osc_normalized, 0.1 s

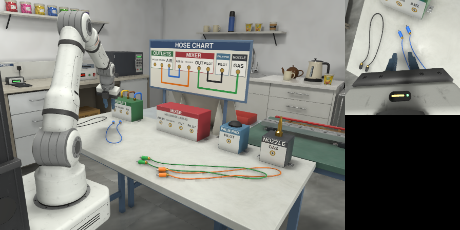R 599 293 128, 32 24 -91, 33 -93 -13, 29. Base. Camera -392 -636 450, 85 46 -27, 49 -87 2

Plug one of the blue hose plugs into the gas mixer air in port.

[0.089, 0.045, -0.070, -0.044, -0.036, 0.137, 0.47, 0.000, 0.000, 0.000]
